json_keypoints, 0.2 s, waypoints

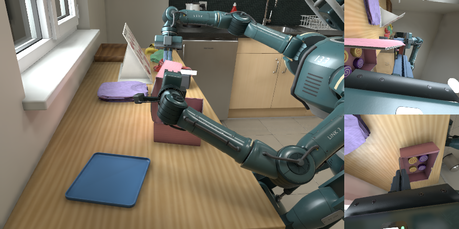R 618 -162 189, 1 42 -91, -100 1 0, 3. L 590 111 224, 15 -99 3, -16 1 99, 3. Base. Camera 521 907 488, 6 -90 -43, -100 -8 4
{"right": {"points": [617.2, -212.9, 297.4, 629.3, -162.5, 188.6, 606.7, -162.4, 188.5]}, "left": {"points": [571.7, 229.7, 219.7, 587.7, 111.2, 234.9, 591.4, 111.0, 212.5]}, "base": [0.0, 0.0, 0.000]}

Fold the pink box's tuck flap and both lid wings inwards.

{"right": {"points": [617.9, -213.0, 297.6, 629.7, -163.1, 188.5, 606.5, -163.1, 188.5]}, "left": {"points": [584.5, 230.6, 203.6, 588.2, 111.2, 220.0, 600.9, 111.2, 200.6]}, "base": [0.2, -0.3, 0.000]}
